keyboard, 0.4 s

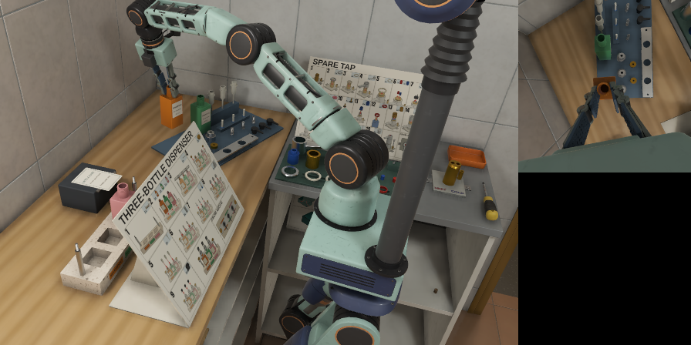R -238 649 1361, 15 94 31, 89 0 -45, 26. Base. Camera 1722, 4 57 82, 100 -7 0

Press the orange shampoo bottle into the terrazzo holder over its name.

> a43 r20 s102 q4 x8
